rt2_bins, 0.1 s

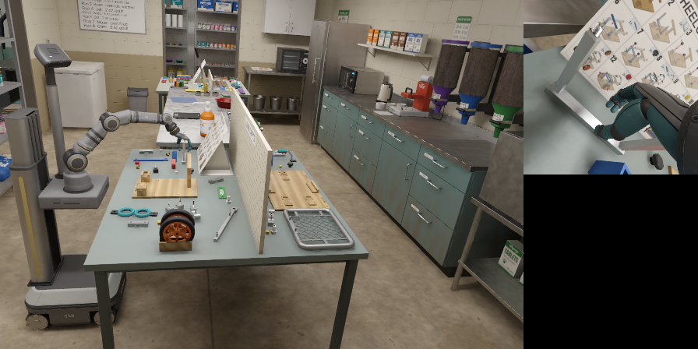R 607 244 62, 0 0 -100, 100 0 0, 36, tips 13 15 104, 18 64 105, 3 64 105. Base. Camera 659 -1951 831, 18 91 -38, 98 -16 8

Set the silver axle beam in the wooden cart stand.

0 128 128 121 128 128 128 141 128 128 128 128 128 128 128 128 128 128 128 128
